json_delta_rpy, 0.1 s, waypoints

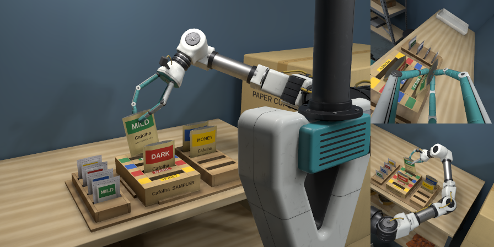R 641 30 190, -4 71 -71, 100 2 -3, 9, tips 0 -16 198, 7 5 196, -7 5 197. Camera -317 448 538, 81 -49 -33, -52 -85 0

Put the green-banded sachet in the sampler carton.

{"arm": {"position": {"x": 0.0, "y": 0.6, "z": -26.3}, "rotation": {"roll": 0.4, "pitch": 0.4, "yaw": 0.2}, "grip": 0.00, "thumb": {"thumb_x": 0.0, "thumb_y": 11.0, "thumb_z": -3.6}, "index": {"index_x": 1.7, "index_y": -6.7, "index_z": -0.8}, "middle": {"middle_x": -1.8, "middle_y": -6.9, "middle_z": -0.8}}}
